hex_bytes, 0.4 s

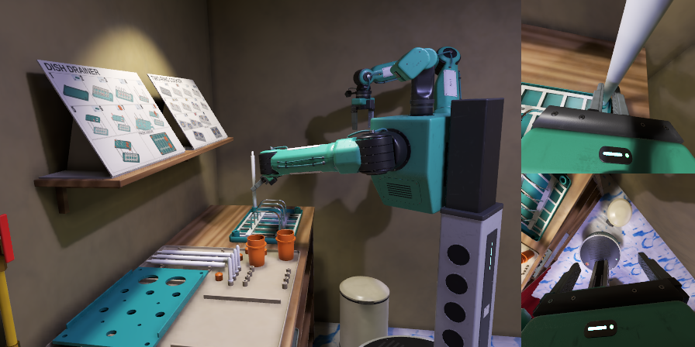R 444 122 1631, 0 100 0, 75 0 66, 110. L -47 412 1752, -75 64 14, 19 1 98, 17. Base. Camera 546, -1 19 98, 100 4 0

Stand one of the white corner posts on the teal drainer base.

8008008008008008000007AA809851800800800EA0800800800
